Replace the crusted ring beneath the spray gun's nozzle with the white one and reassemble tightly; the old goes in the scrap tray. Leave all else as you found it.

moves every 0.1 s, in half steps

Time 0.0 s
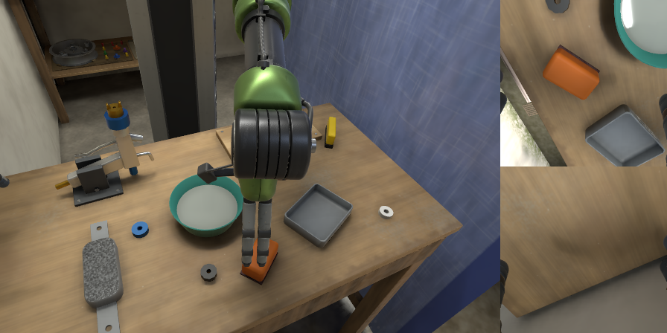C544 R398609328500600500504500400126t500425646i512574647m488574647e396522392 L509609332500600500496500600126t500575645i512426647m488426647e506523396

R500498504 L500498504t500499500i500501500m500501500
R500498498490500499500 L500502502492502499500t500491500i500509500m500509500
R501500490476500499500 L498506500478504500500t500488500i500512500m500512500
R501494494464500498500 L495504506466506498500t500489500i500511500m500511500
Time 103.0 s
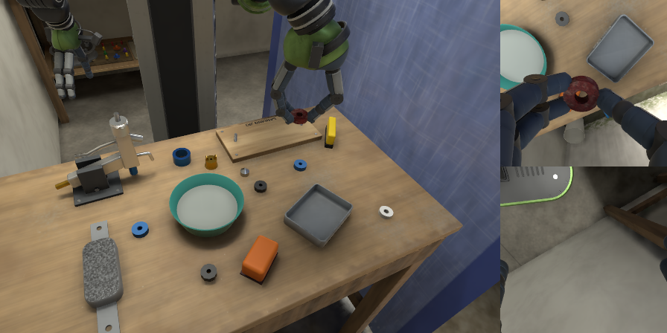C544 R394613439500598482503482402126t500425646i512574647m488574647e391531514 L529576361499600501599501487019t500518644i512482646m488483646e505548444

L589588481498476498500
L572604484498478498500
L554616488500476498500
L539622492498476500500
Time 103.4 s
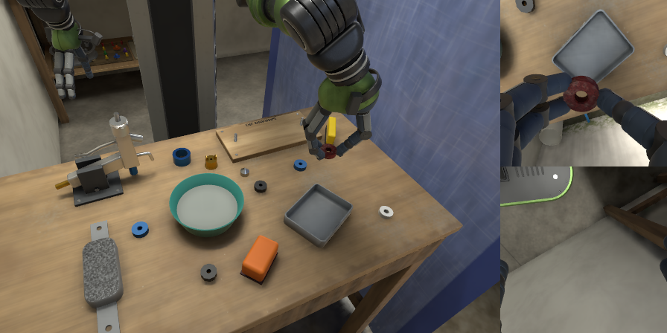C544 R394613439500598482503482402126t500425646i512574647m488574647e391531514 L543593358500600500600500502019t500518644i512482646m488483646e508547441

L525620495498478500500
L516612500498480500500
L508590501500484498500
L502568502500488498500t500473487i500525488m500526488
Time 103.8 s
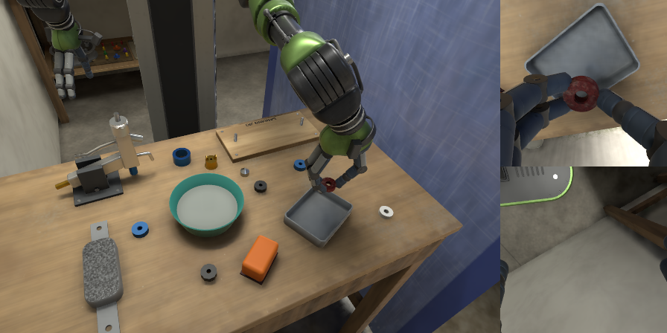C544 R394613439500598482503482402126t500425646i512574647m488574647e391531514 L547611357499600500599501513019t500518644i512482646m488483646e510546438

L500538502
hold
L500502500
hold
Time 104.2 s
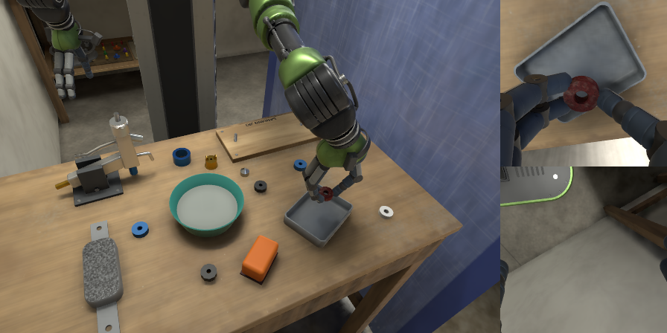C544 R394613439500598482503482402126t500425646i512574647m488574647e391531514 L547618357500600500599500517019t500518644i512482646m488483646e510546436

hold
hold
hold
L498498502
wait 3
L498520498t500475489i500523490m500523490
L498542496t500479491i500520491m500520491
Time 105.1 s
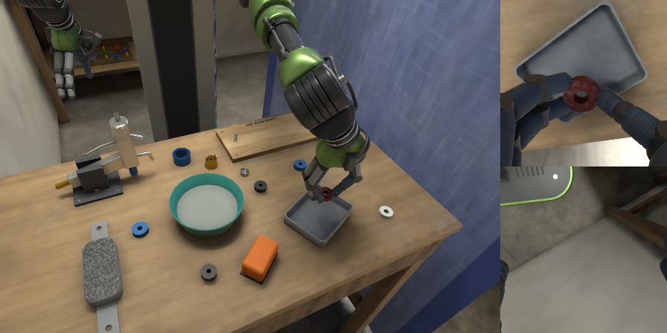C544 R394613439500598482503482402126t500425646i512574647m488574647e391531514 L547619357500600500599500517019t500518644i512482646m488483646e510546436

L498562496t500482493i500517492m500518492
L500568498t500484494i500516493m500517493
L500558500t500485494i500514494m500515494
L500544502t500485495i500513495m500514495
